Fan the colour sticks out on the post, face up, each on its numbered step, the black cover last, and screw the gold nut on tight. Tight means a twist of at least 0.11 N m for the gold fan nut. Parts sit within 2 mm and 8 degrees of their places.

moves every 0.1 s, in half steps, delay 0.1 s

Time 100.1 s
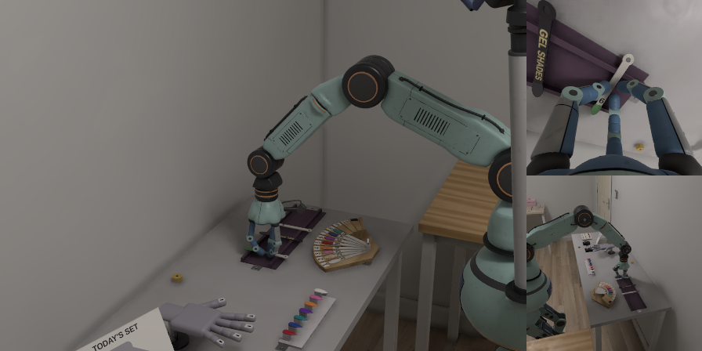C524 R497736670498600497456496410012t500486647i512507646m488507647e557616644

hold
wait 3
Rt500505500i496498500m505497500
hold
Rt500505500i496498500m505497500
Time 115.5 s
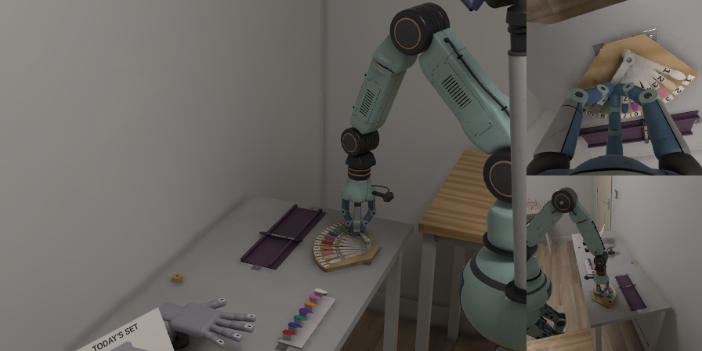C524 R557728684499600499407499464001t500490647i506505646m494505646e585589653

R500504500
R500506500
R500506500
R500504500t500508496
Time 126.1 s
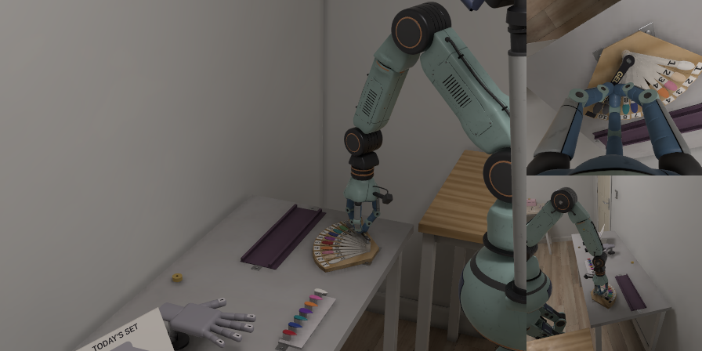C524 R559728685499600500401499483000t500491647i506504646m494505646e586588653

hold
hold
R500502500
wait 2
R500502500
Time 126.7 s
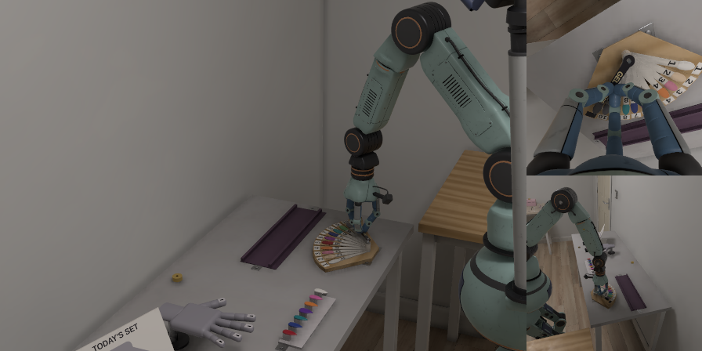C524 R559728685499600500401499483000t500491647i505504646m494505646e586588653

hold
hold
R500502500
hold
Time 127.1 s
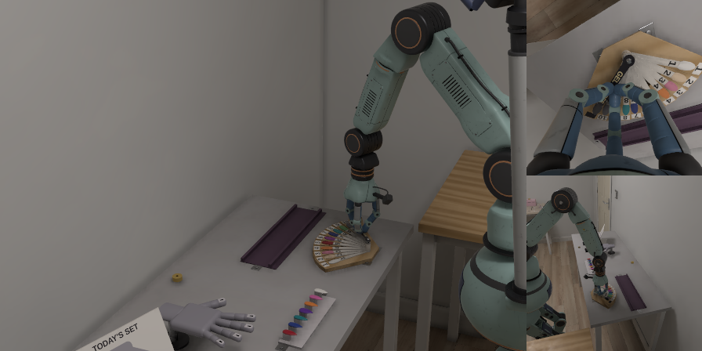C524 R559728685499600500401499483000t500491647i506504646m494505646e586588653

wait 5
Rt500506496i494496496m505496496
Rt500501498i499499499m501499499
Rt500496499i505502500m496502500
Rt500495500i507503501m494503501
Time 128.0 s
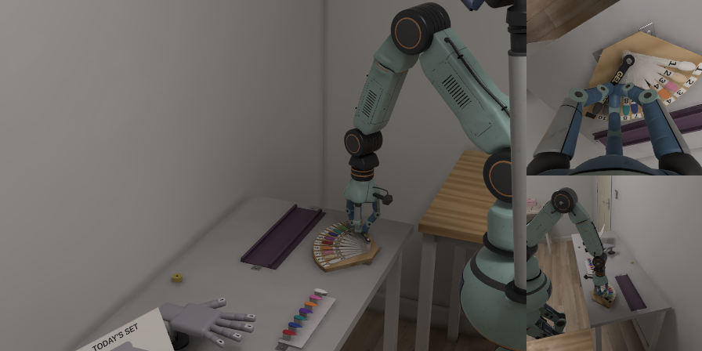C524 R559729684499600500401499483001t500490647i506504645m493505646e586589653

hold
hold
hold
hold
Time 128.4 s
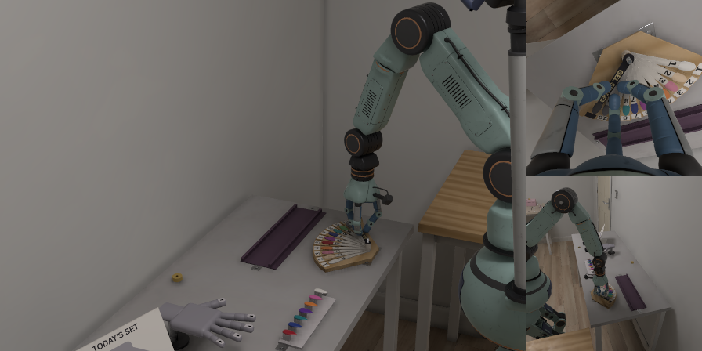C524 R559729685499600500401499483012t500486647i512507646m488507646e586589653

R500498500
R500494500
R502490501
R506494502
R509498501
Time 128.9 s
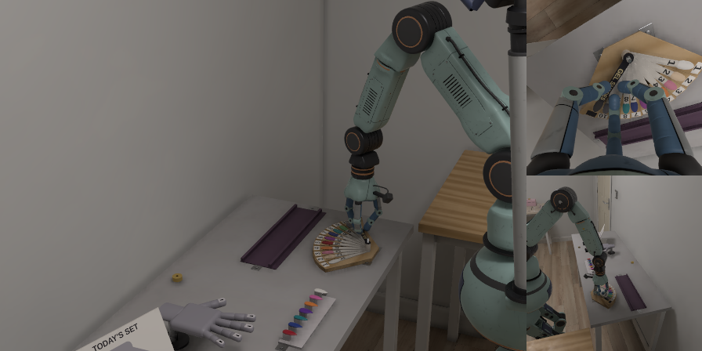C524 R560727685499600500401499483013t500486647i513507647m487508647e586588653

R507500500
R504502501
R502506501
R500506500
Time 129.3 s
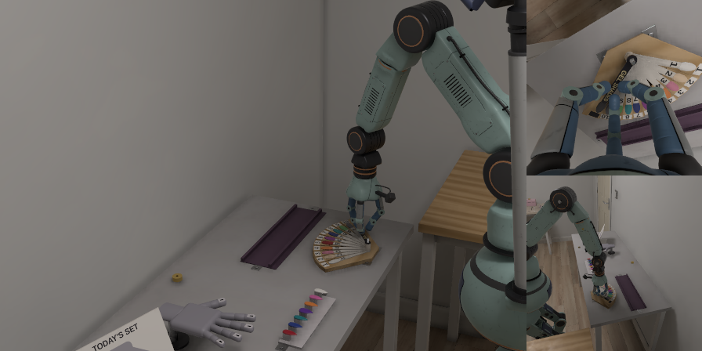C524 R561727685499600500401499483013t500486647i513507647m487508647e587587653

R500504500
R500504500
R500504500
R500504500
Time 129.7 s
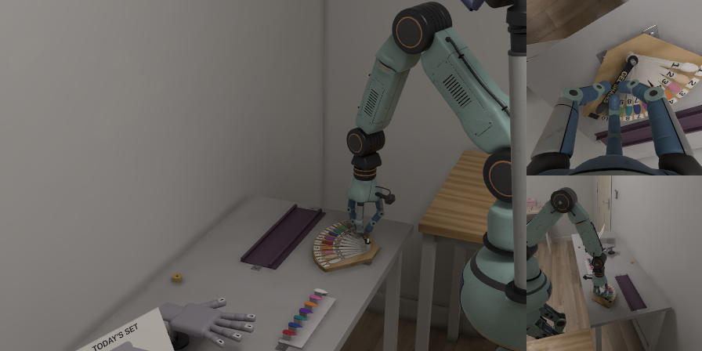C524 R561728685499600500401499483013t500486647i513507647m487508647e587588654

R500504500
R500504500
R500500500
hold
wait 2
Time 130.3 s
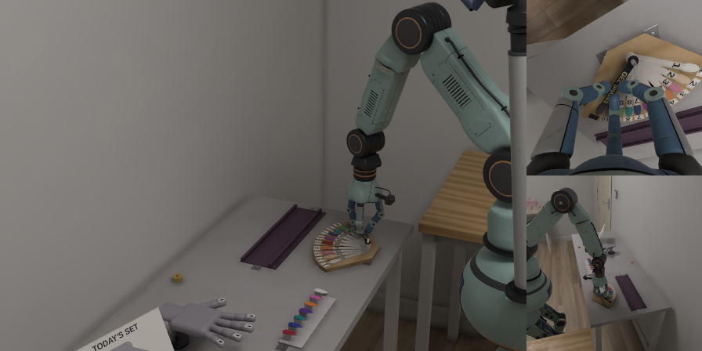C524 R561729685499600500401499483013t500486647i513507646m488507646e586589654

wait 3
R498486499
R495474496500498500500
R483478490497484500500
R470488483495468504500
